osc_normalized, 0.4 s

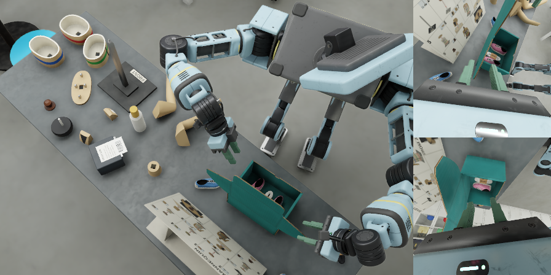R 549 -157 235, 15 53 -84, -97 -11 -24, 36. L 686 133 249, -5 -68 -73, -100 -1 9, 36. Base. Camera 1027 2 1456, -37 -20 -91, -44 90 -2

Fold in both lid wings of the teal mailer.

[0.330, -0.207, 0.101, 0.320, 0.339, -0.589, 0.34, 0.000, 0.000, 0.000, 0.000, 0.000, 0.000, 0.35, 0.000, 0.000, 0.000]
